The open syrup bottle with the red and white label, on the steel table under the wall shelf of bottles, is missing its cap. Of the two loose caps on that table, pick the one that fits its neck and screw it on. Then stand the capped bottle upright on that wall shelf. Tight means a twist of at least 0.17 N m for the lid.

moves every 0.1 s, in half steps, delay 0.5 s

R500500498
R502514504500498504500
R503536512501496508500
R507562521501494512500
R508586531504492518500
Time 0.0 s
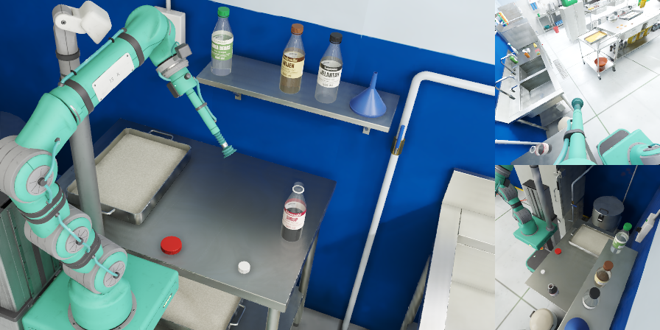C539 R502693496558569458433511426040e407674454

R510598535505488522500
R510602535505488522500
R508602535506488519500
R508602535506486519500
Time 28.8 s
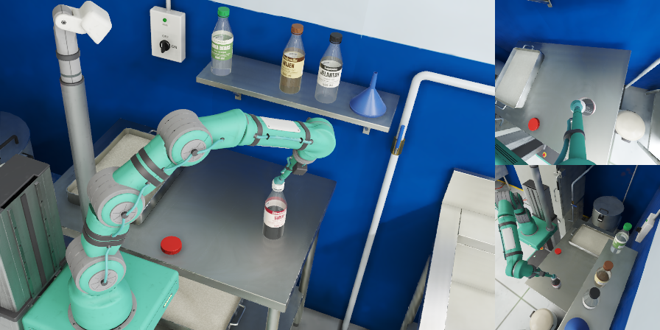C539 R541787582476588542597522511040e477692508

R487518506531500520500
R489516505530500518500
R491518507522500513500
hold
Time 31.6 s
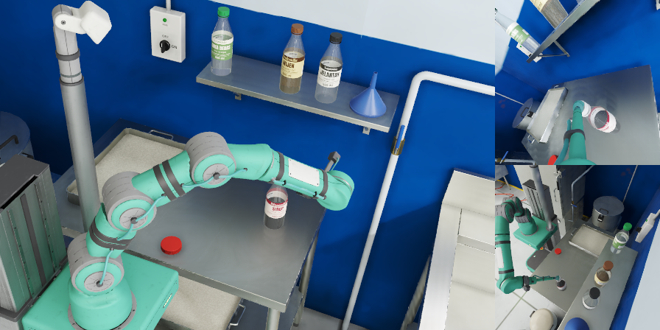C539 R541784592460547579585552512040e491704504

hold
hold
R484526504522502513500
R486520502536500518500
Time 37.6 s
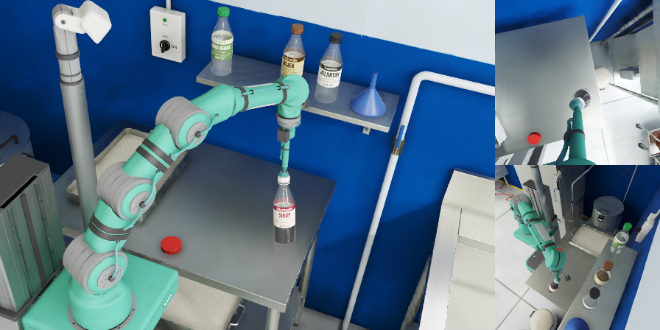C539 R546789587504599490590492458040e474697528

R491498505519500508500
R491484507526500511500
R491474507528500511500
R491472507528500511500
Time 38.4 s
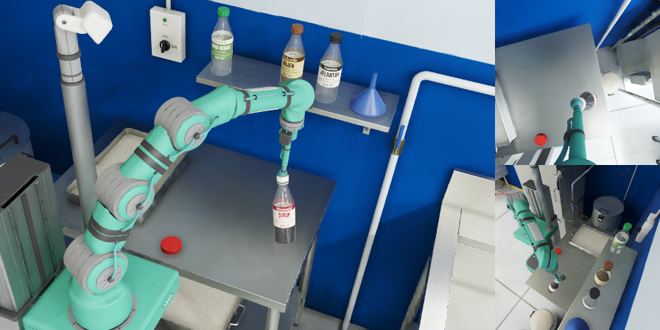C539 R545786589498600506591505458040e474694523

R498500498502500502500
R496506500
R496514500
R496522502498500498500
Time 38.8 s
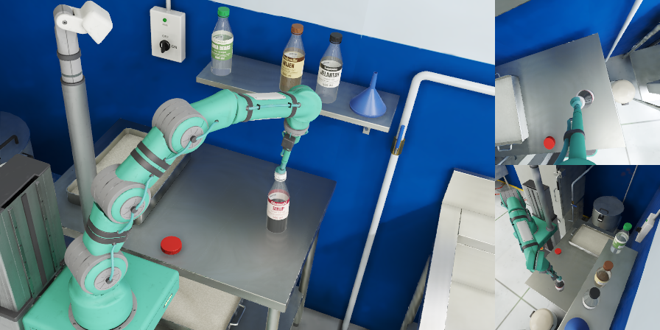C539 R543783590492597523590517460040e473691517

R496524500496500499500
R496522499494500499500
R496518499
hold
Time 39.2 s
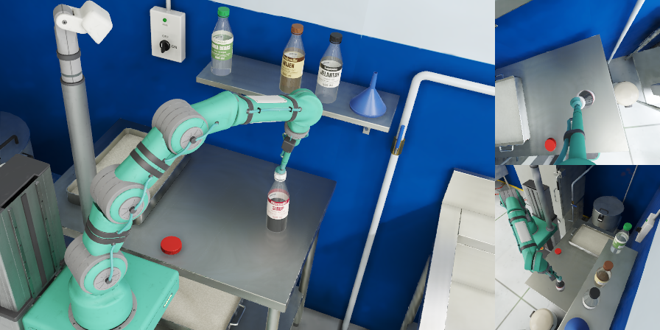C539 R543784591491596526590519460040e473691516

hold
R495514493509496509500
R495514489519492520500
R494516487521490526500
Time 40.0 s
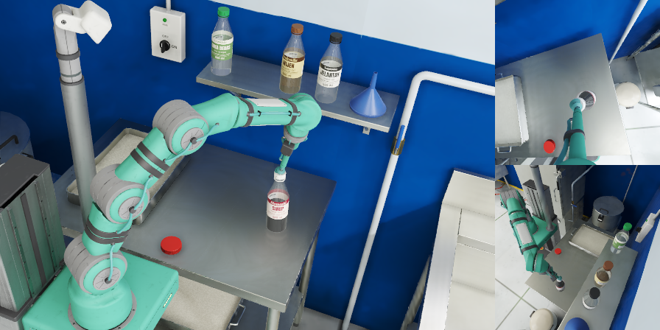C539 R542787591488595528590522462040e474692516

R484516500518488530500
R486518500522494528500
R490518499525502525500
R492516501523508523500
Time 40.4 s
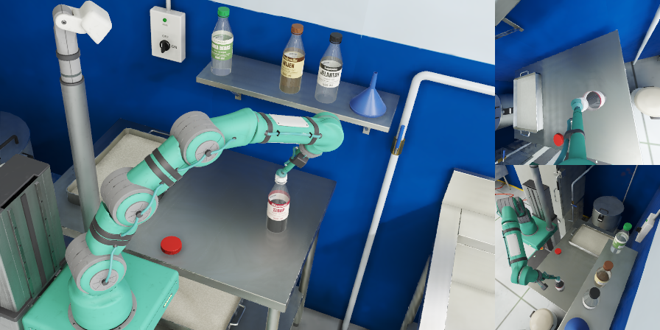C539 R542787589467585541586545475040e483697514

R492516501521510524500
R492514501519510526500
R492514499514512531500
R492514501508512533500
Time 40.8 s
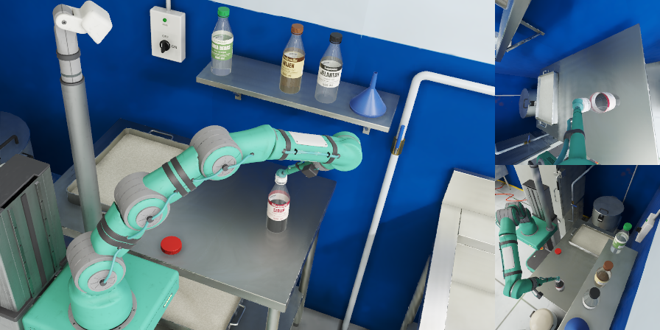C539 R541786590449570550576564488040e494706513

R492514499504510536500
R490516499498510536500
R492516499494510537500
R490516499494510535500
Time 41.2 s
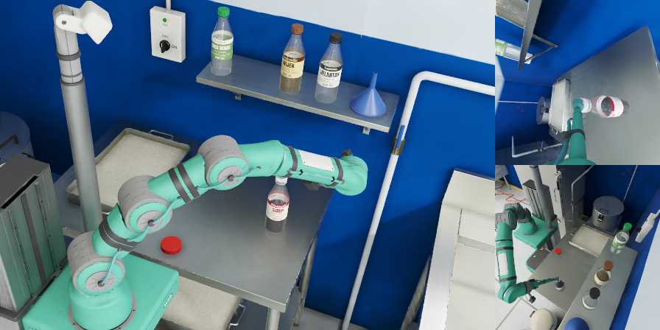C539 R541785590445553564566575494040e498710509

R492516499494510533500
R494512501492510529500
R496508500493510525500
R496504500495510521500
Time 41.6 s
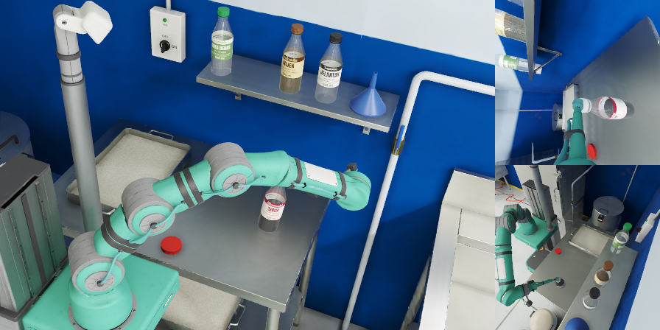C539 R541784590442541570551586491040e502714508

R496502500494508517500
R496500499497504510500
hold
R498496498
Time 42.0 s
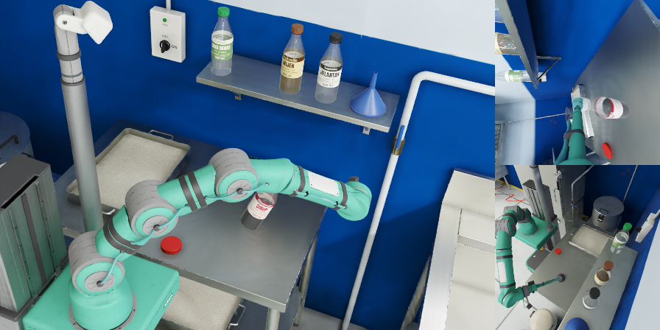C539 R541785591440534573533593484040e504718507

hold
R498494500498500500500
R494482501491498489500
R486468504481496478500
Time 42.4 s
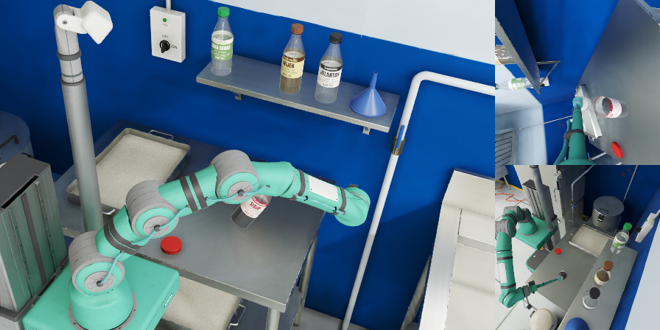C539 R541786591441530575523595480040e505719507

R477460507476496473500
R471462510476496471500
R463470513476494473500
R458478515474494473500
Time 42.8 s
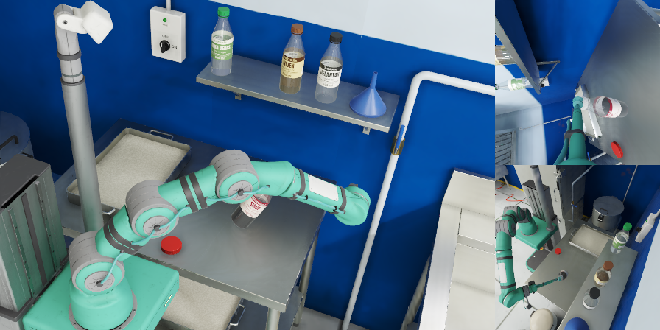C539 R541786591441532574524594478040e505718507

R452486518474494473500
R450490518475492475500
R448496519475492475500
R446496521475492475500
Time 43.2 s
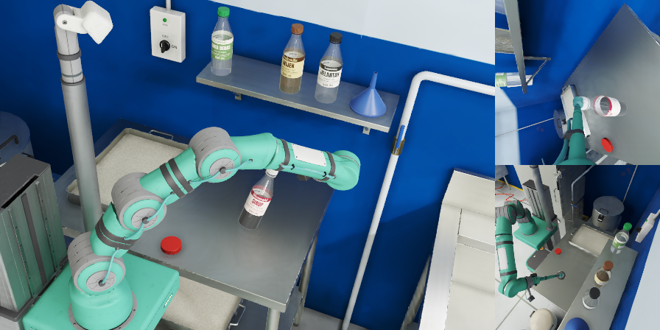C539 R536779593449557565546582465040e493704508

R446494521475492475500
R450494520473492475500
R452496518473490475500
R456496516473490477500
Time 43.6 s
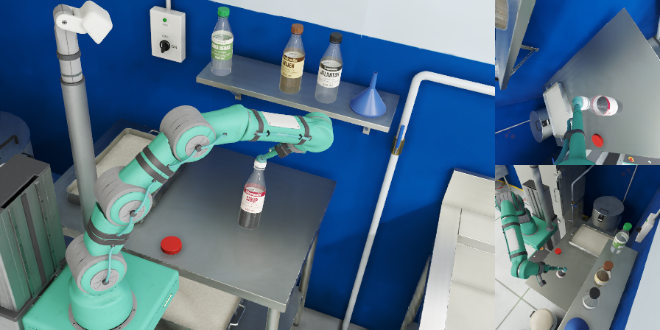C539 R526777597460577550563562454040e478692511

R463494513471490477500
R471492510471490477500
R479496507471490477500
R486498504473488479500
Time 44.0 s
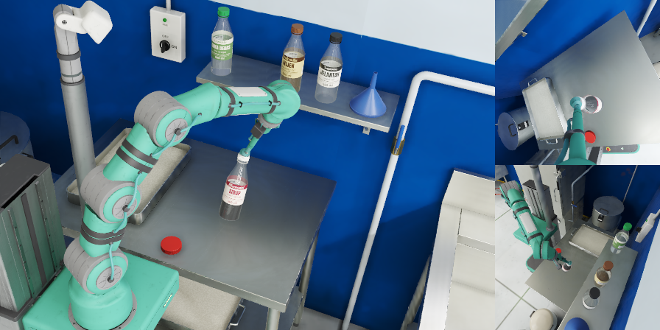C539 R514777602476592531577538449040e464686514

R492496501484470488500
R498494498494450497500
R500496496498436500500
R500496496498426500500
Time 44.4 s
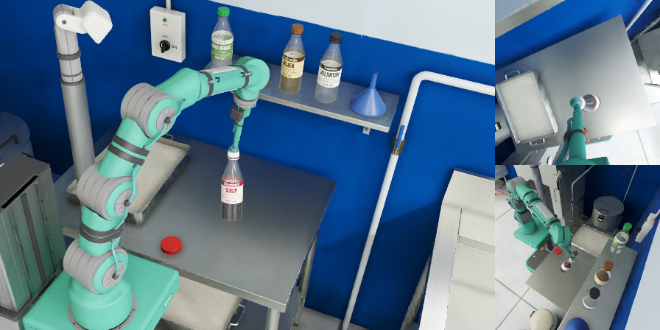C539 R506777605492599510586512450040e456684520

R500494496498420500500
R500494498500420500500
R498496498500422500500
R500496496498420500500
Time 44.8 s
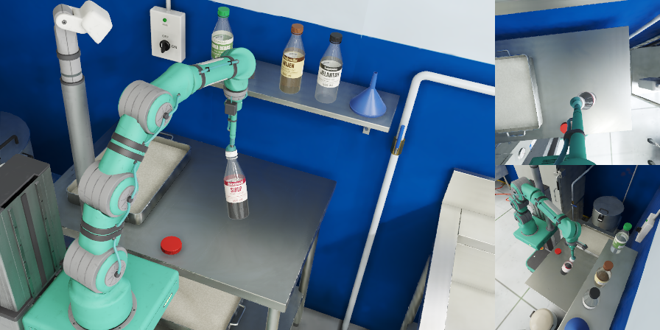C539 R505777606500600500597500476040e454685525

R500496498498420500500
R500496498498420500500
R500494498500420498500
R500494498500422498500
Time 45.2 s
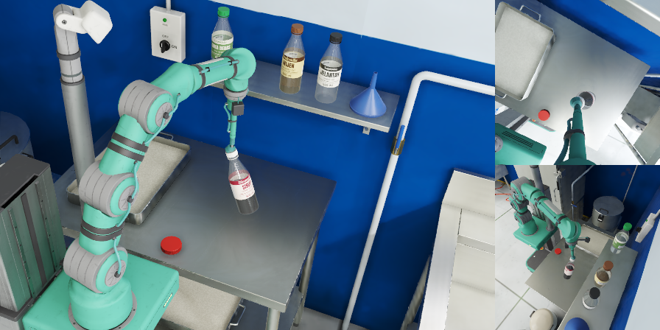C539 R505777606500600501593500536040e454685525

R498494496500422498500
R500496498500420498500
R500494498500420498500
R500496498500420500500
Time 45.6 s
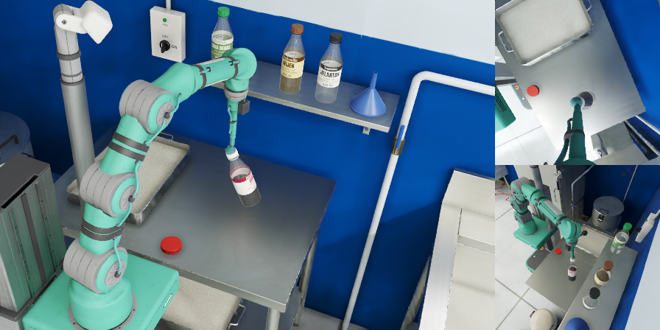C539 R505777606499600500555500584040e454685526

R500496496500420500500
R500494496500422498500
R500494498500422498500
R500496498502420498500
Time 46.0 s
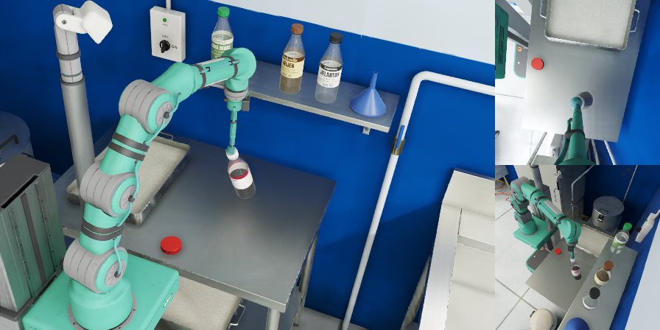C539 R505777606499600500497500600040e454685525

R500496498502420498500
R498494498502420500500
R498496498502420500500
R500496498502420500500
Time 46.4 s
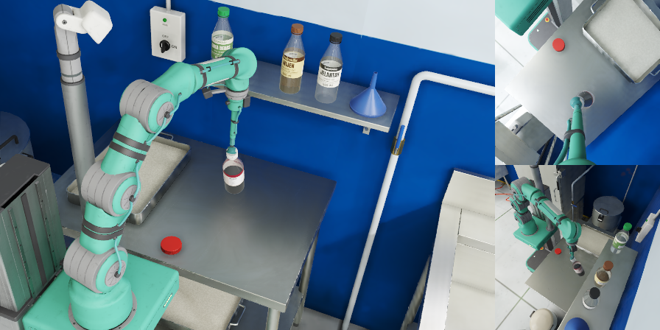C539 R505777606499600499440500580040e454685526

R500494498502422500500
R500494498502428500500
R500494498502436500500
R500494498502456500500
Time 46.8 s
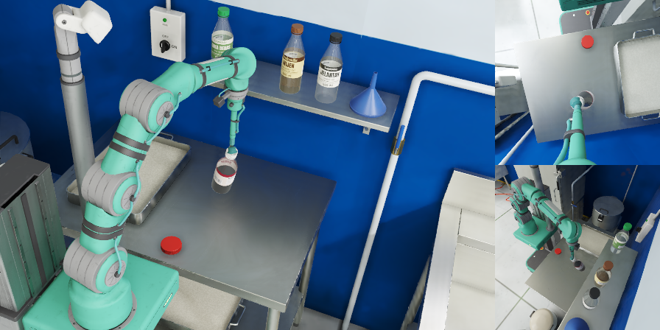C539 R505777606499600499404499529040e454685526

R500494498502482500500
hold
hold
R496498499
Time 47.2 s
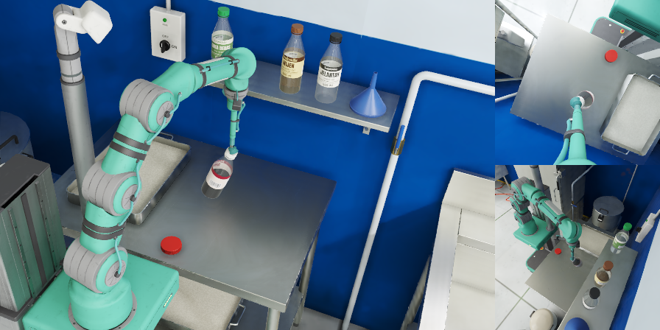C539 R505777606500600499404499472040e454685526

R486504504
R471510510
R454516516
R440518522
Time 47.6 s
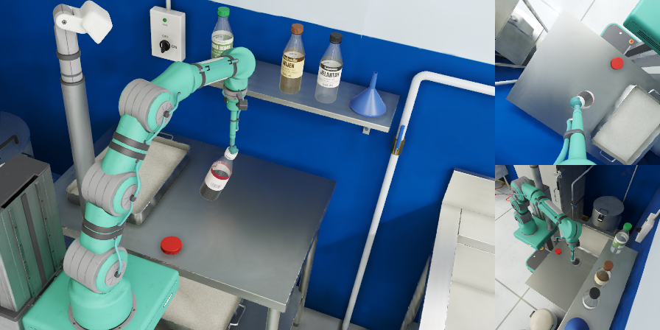C539 R505777606500600499409500459040e454685526

R432514524
R432508524
R438504522
R446500519
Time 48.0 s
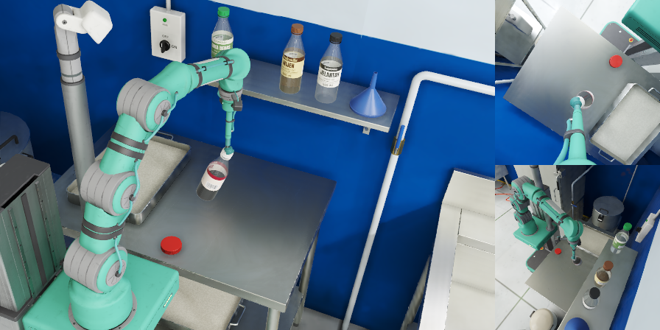C539 R500780608501600500409500459040e453685526

R456498516
R465496512
R471496510
R473496507
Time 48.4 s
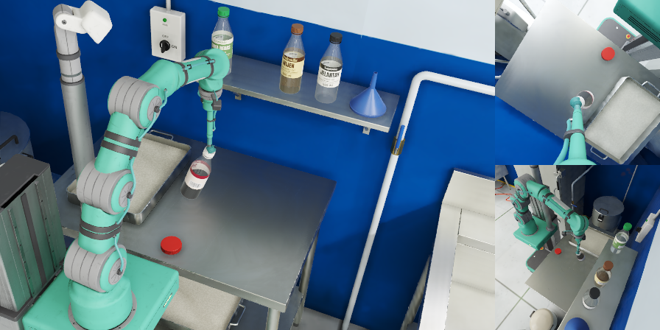C539 R486783613501600500409501460040e447684528

R473496507
R473496507
R475498507
R475498507
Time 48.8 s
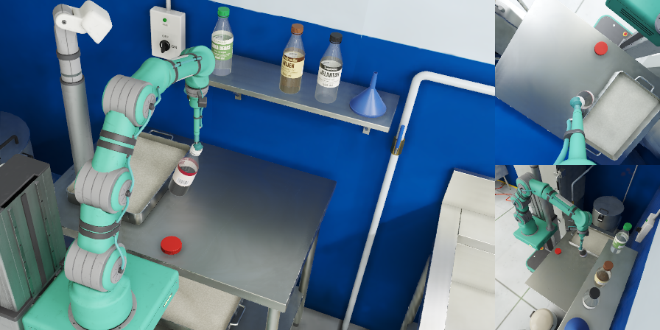C539 R476784617501600499409500460040e444684529

R482498504
hold
R496500499
hold
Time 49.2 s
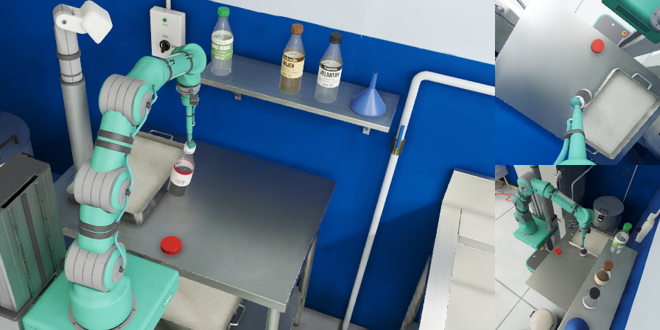C539 R471784619502600499409502460040e441684530

R496500499
R488500501
R481502506
R475502509
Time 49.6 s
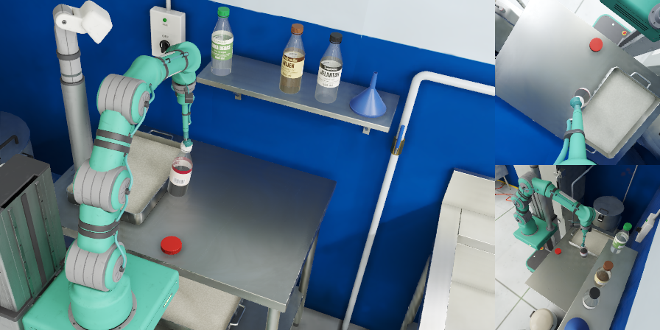C539 R469784620503600499409502459040e440685531

R473502509
R471502508
R470502506
R472502505
R476504505
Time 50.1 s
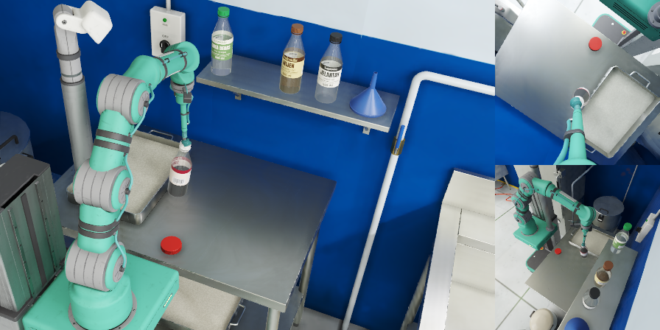C539 R467784621503600499409502460040e440685531

R482502502
hold
hold
hold
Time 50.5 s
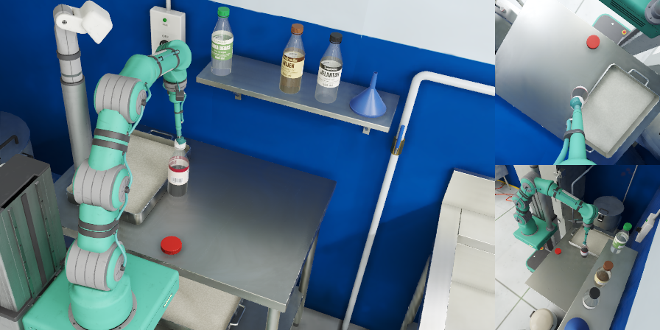C539 R463784623505600498409504459040e438685533

hold
R494502497506500519500
R494502497509500525500
R494500497509500527500
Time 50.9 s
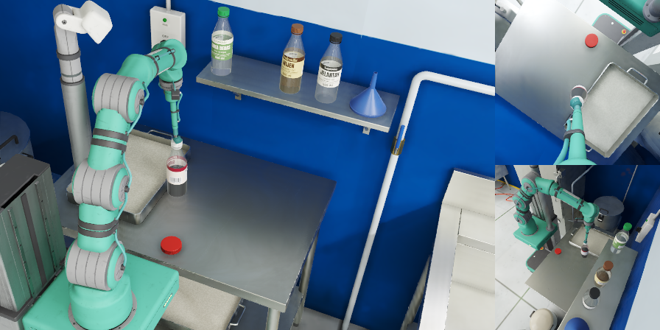C539 R460785624506600498409504459040e437686533

R494500499509500527500
R492500499509500527500
R492500499509500527500
R490500499509500523500
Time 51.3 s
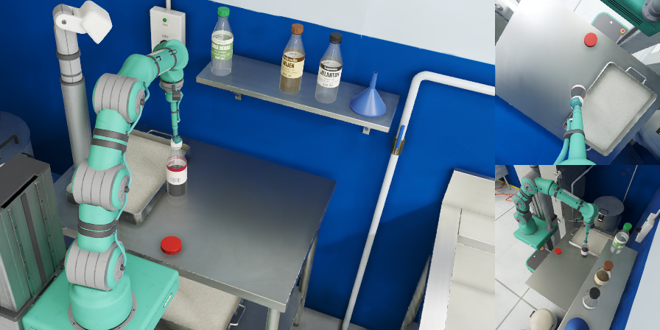C539 R460785624503600499409502459040e437685533

hold
R490498497
hold
hold
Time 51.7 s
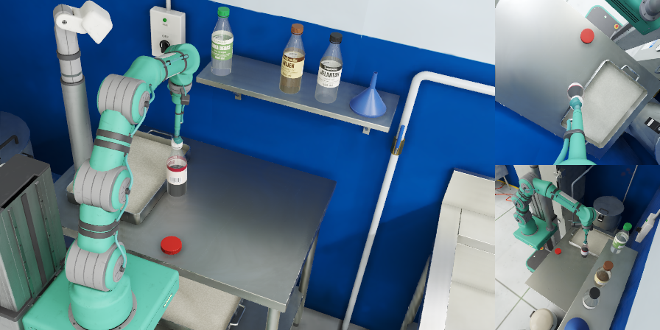C539 R460785624492600503409494459040e440685531

hold
hold
hold
R492502499
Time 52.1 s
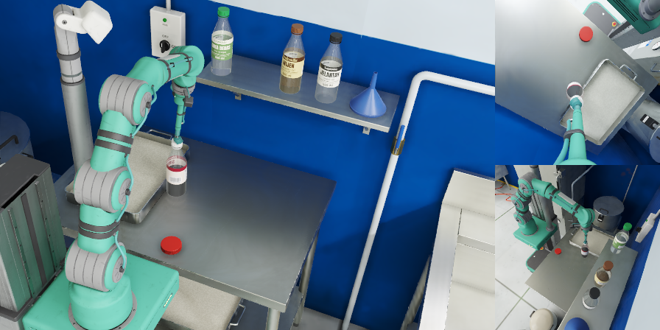C539 R460785624489599504409492459040e441685531

R490512499
R488520499
R486524498506500517500
R485526496
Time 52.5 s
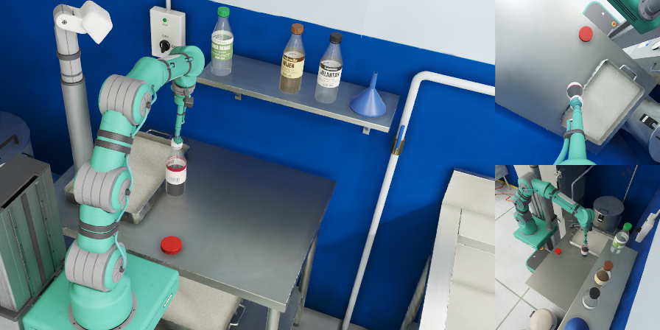C539 R460785624489599505409492459040e441685531

R485526496506500519500
R485534496505500522500
R485534494
hold
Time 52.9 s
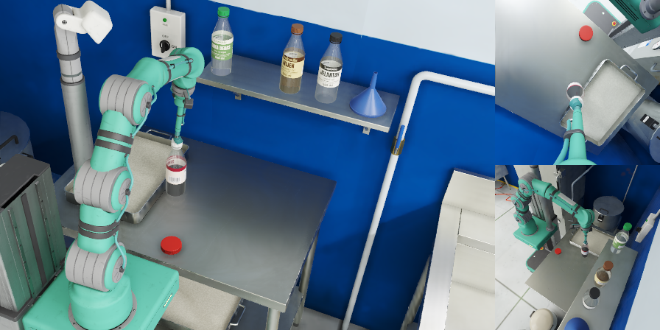C539 R460787624489599505409492459040e441685531

hold
R487534494504500520500
hold
hold
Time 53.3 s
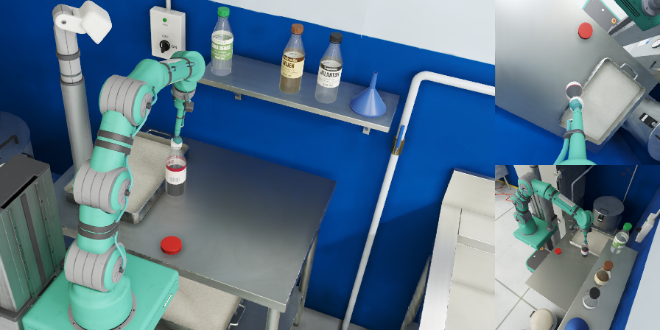C539 R460788624487599507409491459040e442685531

R483536494505500526500
R481538494508500531500
R479540495510498533500
R477540495510498535500
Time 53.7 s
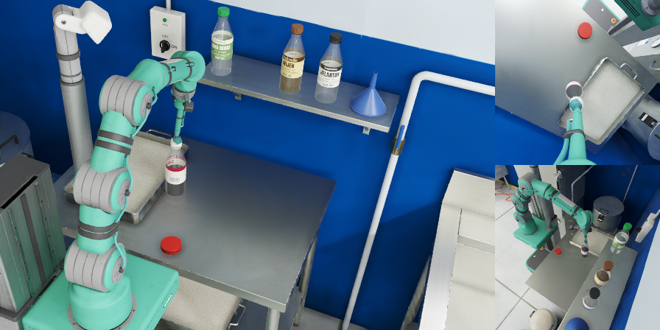C539 R459788624487599507409491459040e442685531

R475540495509498537500
R473542497511498537500
R473542497510498535500
R473542495
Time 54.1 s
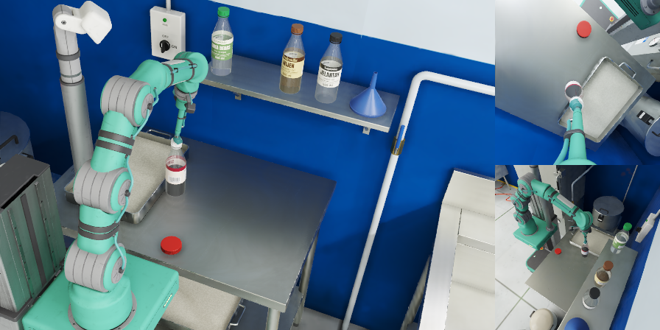C539 R460788624483598508409488460040e443685531

hold
hold
hold
hold
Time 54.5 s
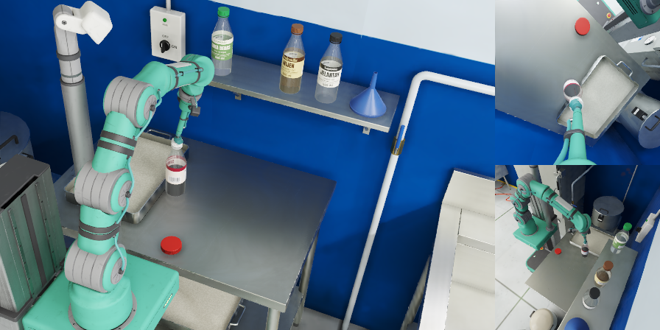C539 R460788624478597511410484459040e444685530

hold
R473546493504498532500
R471552494502498534500
R467554494504500536500
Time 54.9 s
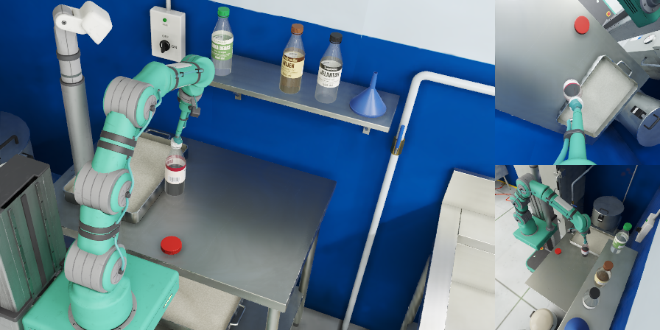C539 R459788624477597511410484459040e444685530

R463558496507500539500
R461558497507498541500
R463558496507496543500
R465558494509496543500
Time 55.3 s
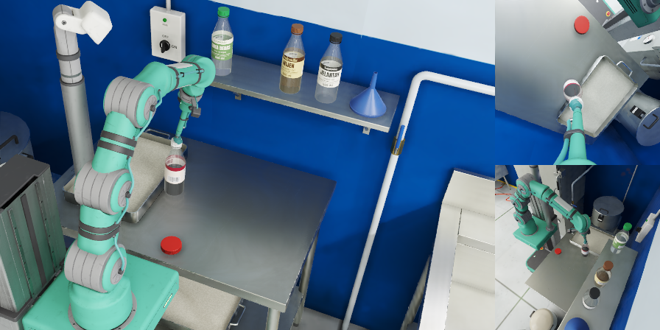C539 R459788624477597511410483459040e444686530

R469560490507498543500
R472560487
hold
hold
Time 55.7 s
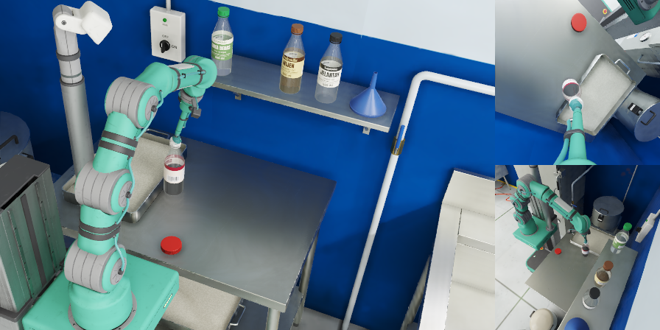C539 R458788625473596512411480460040e445686531

hold
hold
hold
R469560490502498534500
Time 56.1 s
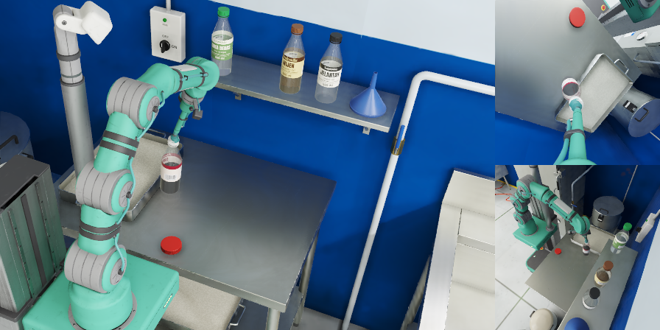C539 R456787627469594514412478458040e446686531

hold
R470558490
hold
hold
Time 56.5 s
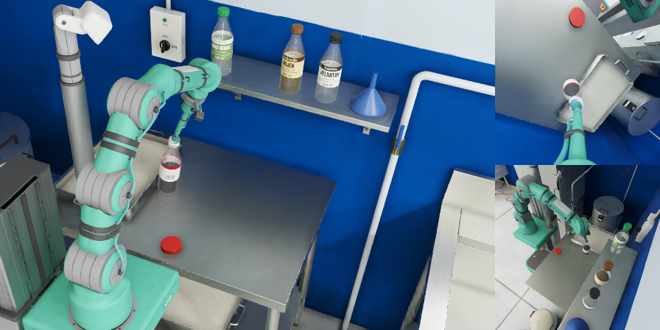C539 R457788626468593515412477458040e446686530

hold
hold
hold
R473556491497498525500
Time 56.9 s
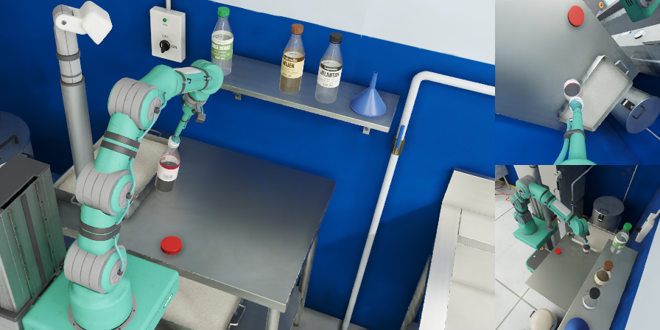C539 R457788626466593516413475458040e447686530

R479550491494498515500
R487542490490498503500
R495530489490498497500
R503520490489498495500
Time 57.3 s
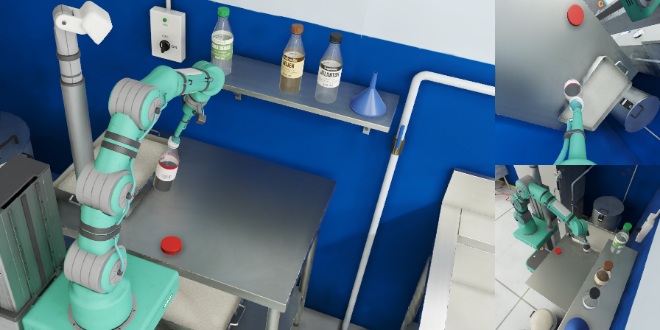C539 R457788626465592517413474458040e447686530

R507506491489498493500
R509494493489500489500
R511484493490500483500
R513482492489500477500
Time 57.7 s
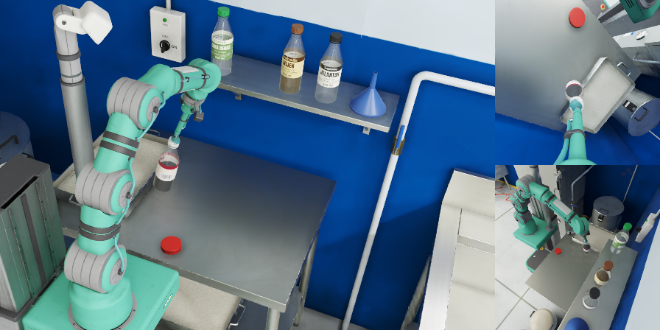C539 R457788626470594514412478458040e445686530

R515482492487500473500
R517480492486500469500
R519476492488500467500
R523474489488498469500
